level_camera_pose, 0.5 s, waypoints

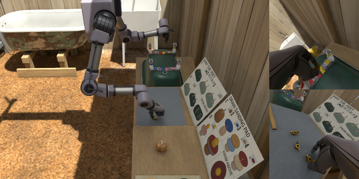R 110 1081 1138, 0 100 0, 85 0 53, 18, tips 15 24 124, 22 69 125, 5 44 75, -11 40 67, -27 38 60. L 254 943 1948, 0 100 0, -27 0 -96, 2, tips 15 -35 124, 21 -59 125, 5 -45 63, -12 -43 56, -28 -40 51. Base. Camera 1111, -2 60 80, 100 3 0
R528770534500600500585500553018t500500500i500500500m500500500r500500500l500500500 L563736737500600500473500404002t500500500i500500500m500500500r500500500l500500500 B500500500

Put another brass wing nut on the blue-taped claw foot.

R527774534500600500585500553016t500503500i500499500 L563736737500600500473500404000t503485495i499515494r500501500
